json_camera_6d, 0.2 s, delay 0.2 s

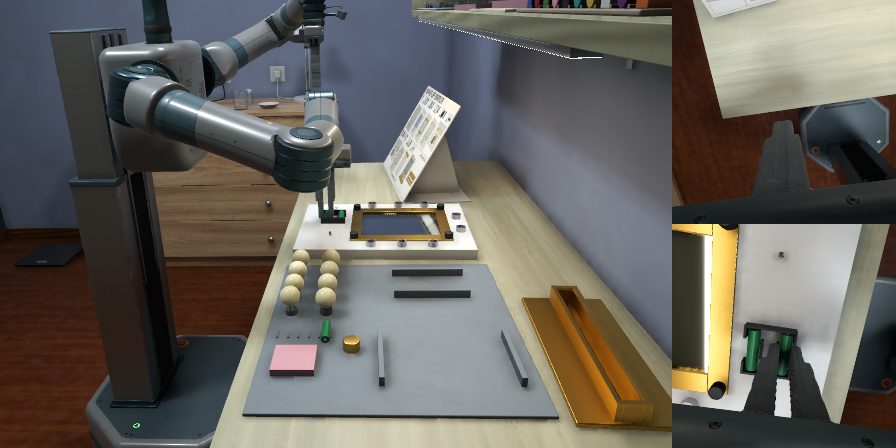R -24 -29 1387, 4 93 36, -100 1 8, 13. L -59 -430 1712, 3 93 35, -5 36 -93, 0. Base. Camera 512, -3 -93 -36
{"right": {"position": [-0.024, -0.029, 1.387], "rotation": [-0.073, 0.358, -0.931, -0.997, 0.008, 0.081], "gripper": 0.013}, "left": {"position": [-0.059, -0.430, 1.712], "rotation": [0.998, -0.014, -0.057, -0.048, 0.355, -0.933], "gripper": 0.000}, "base": [0.000, 0.000, 0.000]}

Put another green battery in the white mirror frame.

{"right": {"position": [-0.024, -0.016, 1.392], "rotation": [-0.074, 0.358, -0.931, -0.997, 0.003, 0.080], "gripper": 0.000}, "left": {"position": [-0.059, -0.430, 1.711], "rotation": [0.998, -0.013, -0.056, -0.048, 0.357, -0.933], "gripper": 0.000}, "base": [0.000, 0.000, 0.000]}
